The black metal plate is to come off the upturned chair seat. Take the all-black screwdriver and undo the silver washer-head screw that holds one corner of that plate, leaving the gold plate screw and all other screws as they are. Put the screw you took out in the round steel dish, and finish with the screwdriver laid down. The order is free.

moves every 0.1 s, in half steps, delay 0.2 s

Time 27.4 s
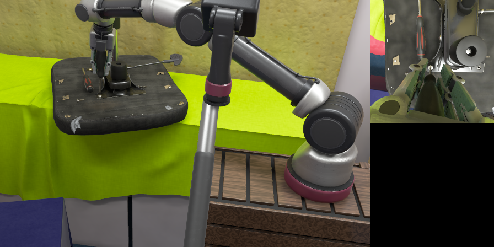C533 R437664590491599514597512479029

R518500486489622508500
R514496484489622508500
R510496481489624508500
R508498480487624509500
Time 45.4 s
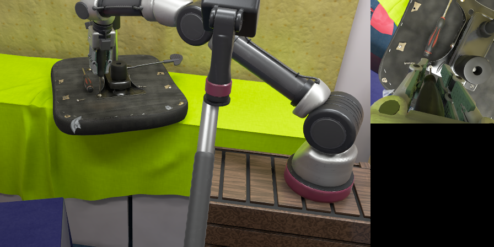C533 R435663590488598514597509523029

R520496494489622508500
R519498490489622508500
R516498487489622508500
R514498484489622508500
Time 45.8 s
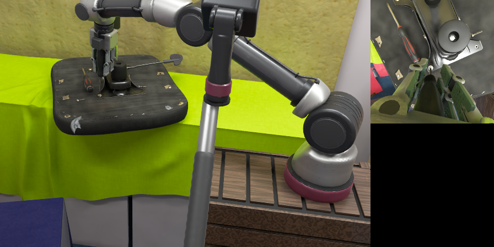C533 R439664589494599513579513440029

R511498483489624508500
R508496480489624508500
R503496480489622508500
R500496479487622509500
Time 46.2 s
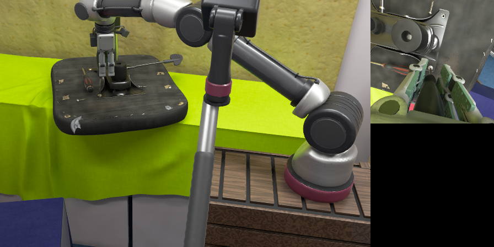C533 R441664586498600508502508400029

R496496480488622511500
R492496481489622510500
R490494485489622508500
R485494490487622509500
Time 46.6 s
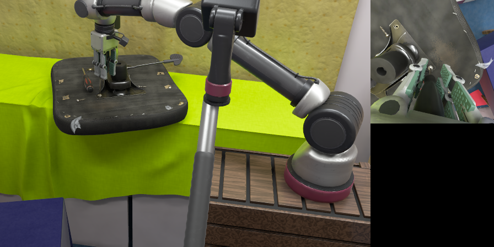C533 R439664582495600502424498434029

R485494492487622509500
R484494495489624510500
R485494501489624510500
R485494506489622510500
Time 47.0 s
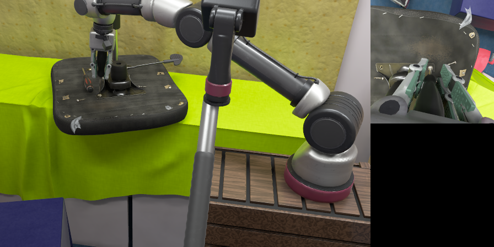C533 R436664581491600499401491506029

R486494507489622508500
R489494510489622508500
R493492513489622510500
R497492515489622510500
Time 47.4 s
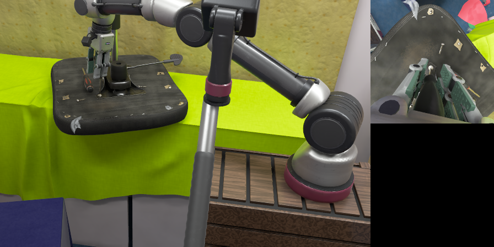C533 R433663583484599503452490587029

R499494514489614510500
R500504509494574506500
R501508502498522501500
R502508490505456497500
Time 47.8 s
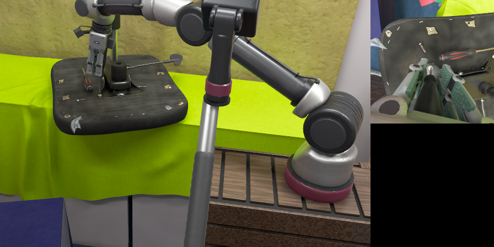C533 R432664586483598508524496597029

R502502483511406494500
R506502481511382492500
R509502482511376490500
R514502484511376490500
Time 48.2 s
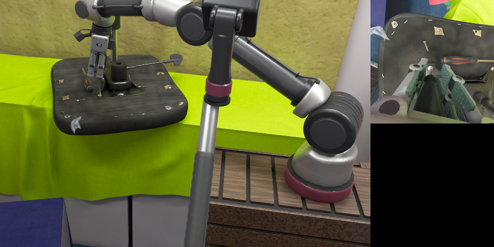C533 R432665584483598505473491596029

R517502484511376492500
R519502490511376492500
R519502492511374490500
R519502497512374489500
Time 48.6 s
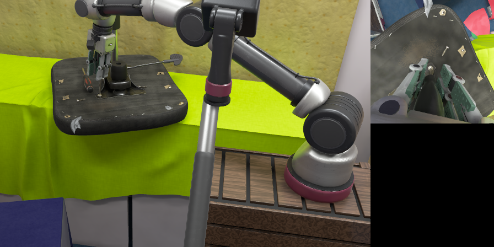C533 R435665581487599500409488539029

R521502500513376491500
R519502506511376492500
R516500509511376490500
R513500511512376489500
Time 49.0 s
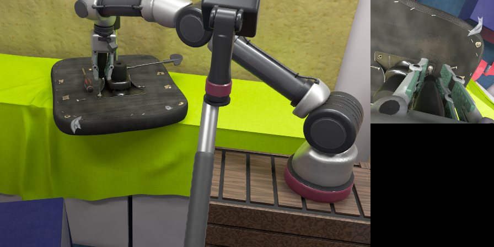C533 R439665582493600501412494453029

R511500512513376491500
R507500514513374491500
R504500516513374491500
R499498516513376491500
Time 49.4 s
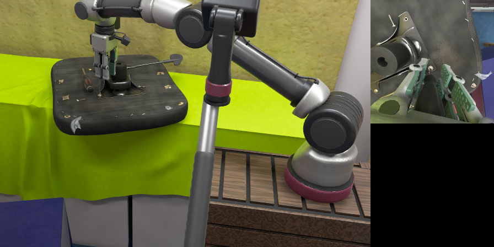C533 R440665585497600506480505402029

R494498514513376491500
R490498512513376491500
R487498509513376491500
R486498507513376491500
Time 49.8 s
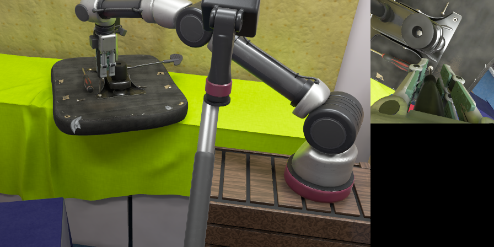C533 R439665589495599512563512423029

R484498504513374491500
R484498499513374491500
R484498495513376491500
R484500491513376491500
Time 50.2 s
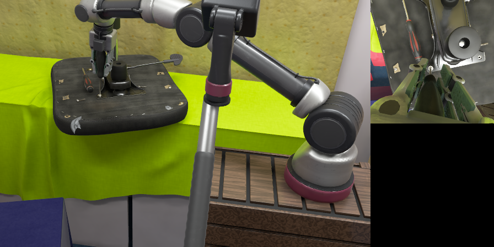C533 R436664590490598514599510501029

R487500489511384492500
R493500490507424496500
R498500496502468499500
hold
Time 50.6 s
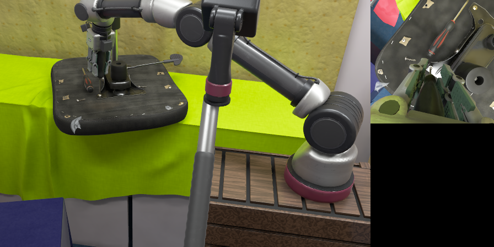C533 R433664588485598512572503569029

hold
R503492496
R503486496501508502500
R507486501497548504500
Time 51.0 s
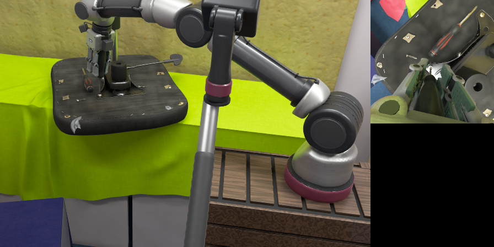C533 R433664588485598511570503571029

R514490506492592506500
R519496506489616508500
R520496503489622508500
R520498499489624508500
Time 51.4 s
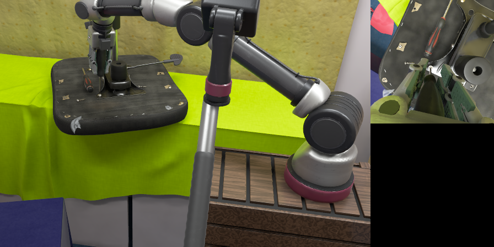C533 R435663590488598514597509524029

R520498494489622508500
R519498490489622508500
R516498487489622508500
R514498484489624508500
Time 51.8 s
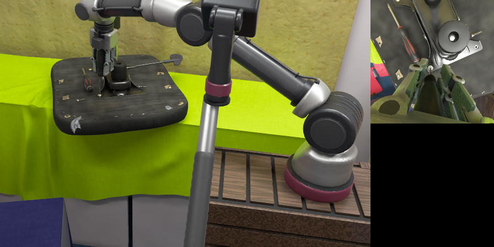C533 R439663589494599513579513440029

R511498483489624508500
R508496480489622508500
R503496480488622511500
R499496480488622511500
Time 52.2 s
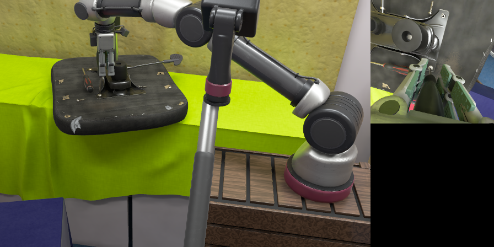C533 R441664586498600508502508400029

R497496481489622508500
R492496481489622508500
R489494483489622508500
R487494489488624511500
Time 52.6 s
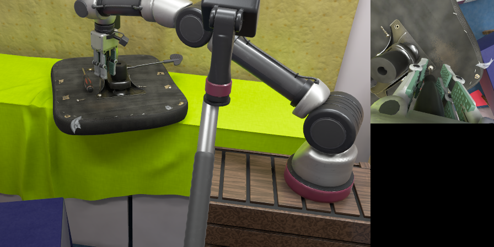C533 R439664582496600502425498434029

R485496492488624511500
R485494497488622511500
R484492499489622508500
R485492506489622508500
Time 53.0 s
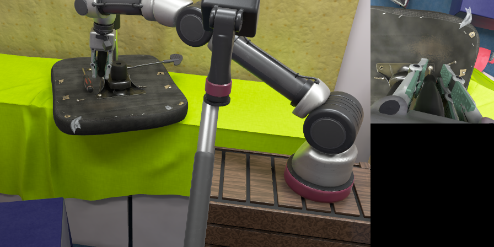C533 R436664581489599499402490517029

R486494507489622510500
R489494510489622510500
R493492513489622510500
R497494515489622508500
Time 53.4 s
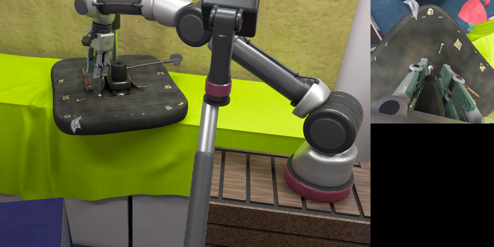C533 R433663583484599503452490587029

R499496514489616508500
R500504509494574506500
R501508502499522503500
R502506490505456497500
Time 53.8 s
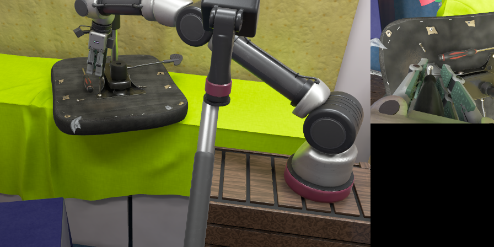C533 R432663586483598508525496597029

R502502483510406493500
R506502481511382492500
R510502481511376492500
R514502484511376492500
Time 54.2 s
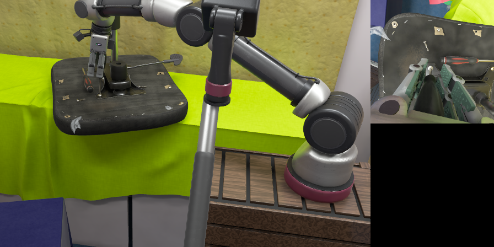C533 R432664584483598505473491596029

R515502485511376490500
R518502491511376490500
R519502492511376490500
R520502496511376492500
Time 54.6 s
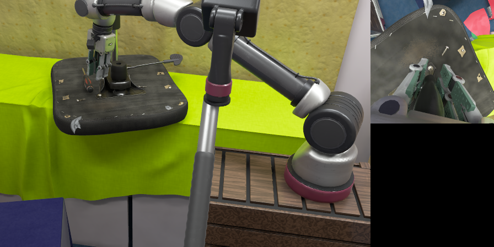C533 R435665581488599500409489539029

R521502500513376491500
R519502506513376491500
R516500509512376489500
R513500511512376489500
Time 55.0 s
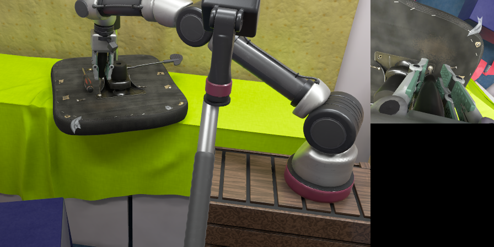C533 R439665582493600501412495453029

R509500513513376491500
R507500514513376491500
R504500516513374491500
R498498517512374489500
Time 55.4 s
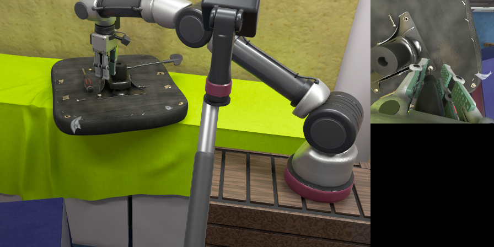C533 R440665585497600506480505402029

R494498514512376489500
R490498512513376491500
R489498510513376491500
R486498507511376492500
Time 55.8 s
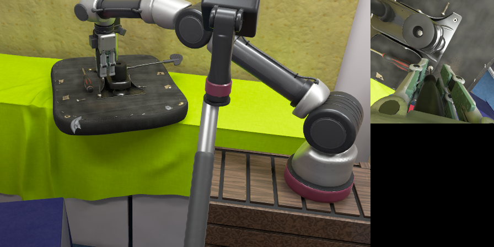C533 R439664589496599512563512424029

R484498504511376492500
R483498498513376491500
R483498493514376493500
R485500490511376492500
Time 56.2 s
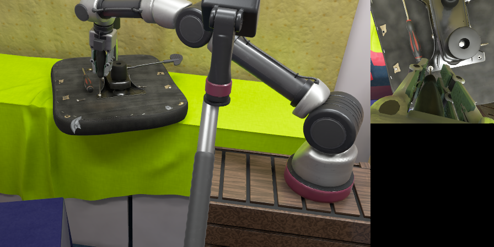C533 R436664590490598514599510501029

R487500489510384493500
R493500490507424496500
hold
R501500497500494500500
